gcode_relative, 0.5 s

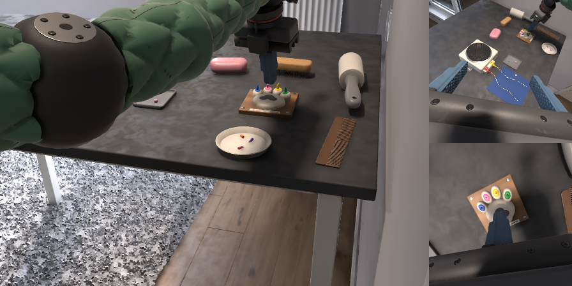R 1004 177 68, 18 11 -98, 60 -80 2, 0. L 605 437 271, 81 -16 -56, -25 -97 -8, 110. Camera 568 -604 444, 32 80 -51, 92 -39 -4

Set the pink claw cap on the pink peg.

T1 G91 G1 X-82.7 Y-75.0 Z0.5 A2.7 B-3.5 C-6.7 S15.0
T2 G91 G1 X-0.2 Y0.1 Z0.0
